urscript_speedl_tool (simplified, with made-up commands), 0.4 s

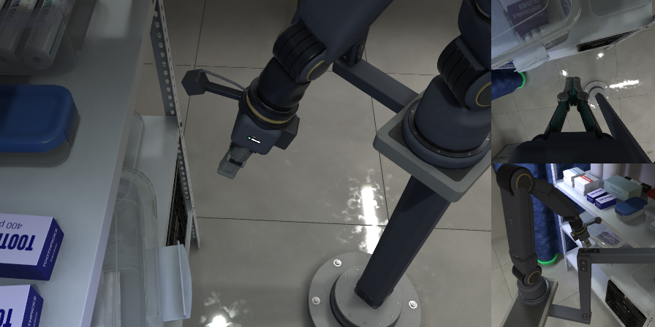R -20 563 403, -37 93 0, 20 7 98, 0. Camera 905, 0 81 59, 100 -1 0

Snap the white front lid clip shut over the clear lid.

speedl(in_tool([-0.033, -0.072, 0.043, 0.06, 0.20, -0.20]), a=5)
rq_move(254)
